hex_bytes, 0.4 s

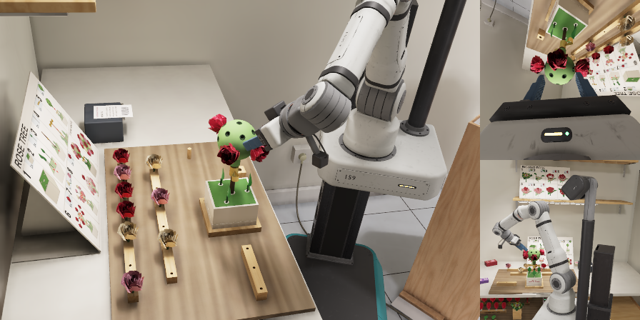R 90 568 909, -41 68 60, -70 19 -69, 62. Base. Camera 870, 5 57 82, 100 -8 0

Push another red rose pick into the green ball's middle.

5CD8FF84E787B179B76F9800800800
